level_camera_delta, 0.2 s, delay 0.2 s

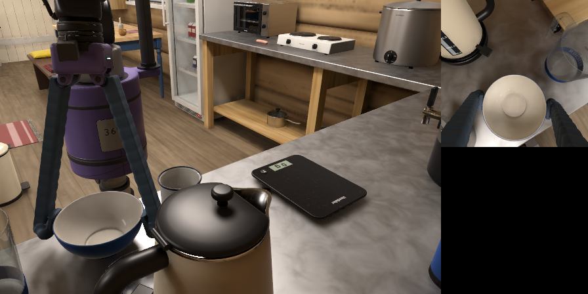R -210 389 456, 0 98 -21, -100 0 -2, 160. Camera 436, 0 45 89, 100 0 0

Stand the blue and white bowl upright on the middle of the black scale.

R507434503500496500490
